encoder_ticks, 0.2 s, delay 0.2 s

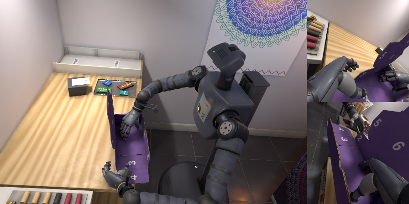R joints 46 34 -52 118 48 -77 19, 485 -52 865, 3 2 -100, 71 71 4, 96, tips 15 -13 122, 21 106 124, 4 105 126, -13 107 122, -27 101 104. L joints 34 45 -27 81 115 -61 14, 570 195 911, -27 -91 -32, -96 25 10, 69, tips 15 -5 125, 21 -89 126, 4 -89 125, -12 -90 121, -28 -91 108. Torso joints 628. Base. Camera 587 858 1834, -18 -76 -62, -98 15 9
2572,2432,1460,3390,2589,1175,2269,96,15,-13,122,21,106,124,4,105,126,-13,107,122,-27,101,104,2436,2558,1742,2967,3354,1351,2208,69,15,-5,125,21,-89,126,4,-89,125,-12,-90,121,-28,-91,108,628,0,0,2048

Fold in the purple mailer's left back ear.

2574,2424,1451,3369,2598,1165,2263,96,17,-16,120,21,106,124,5,110,126,-13,107,122,-28,104,102,2377,2593,1741,3088,3328,1431,2284,69,15,-5,125,21,-89,126,4,-89,125,-12,-90,122,-28,-91,109,627,0,0,2048
